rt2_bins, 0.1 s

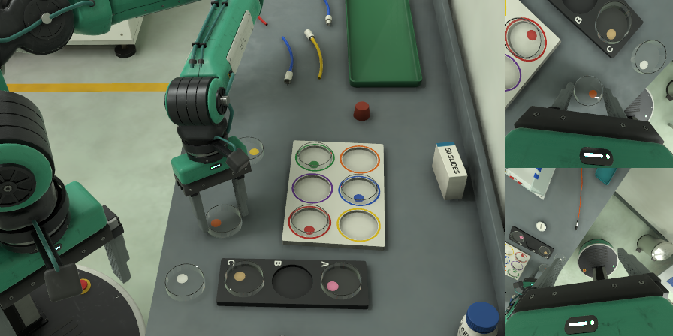R 577 24 1125, 0 0 -100, 0 -100 0, 110. L 392 341 842, 24 -7 -97, -26 -96 0, 59. Camera 999 -64 1685, -55 43 -71, 66 75 -6

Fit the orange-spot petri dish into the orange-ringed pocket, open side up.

0 128 128 128 128 128 128 0 128 128 130 128 128 128 127
